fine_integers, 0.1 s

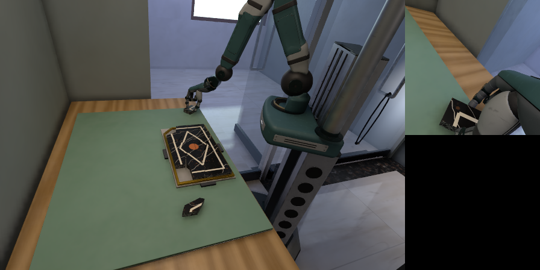R 482 -54 35, 12 22 -97, 87 -49 0, 23, tips 14 20 124, 15 72 125, 6 45 63. Base. Camera 261 866 515, 13 -82 -56, -97 -23 11
48207,-5434,3463,-25876,-15036,-3309,2331,1430,2008,12447,1537,7222,12496,634,4456,6320,0,0,0

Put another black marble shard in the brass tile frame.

48213,-5517,3403,-26279,-13350,-4711,815,1524,3063,12208,1638,6261,12316,634,4458,6310,1,1,2
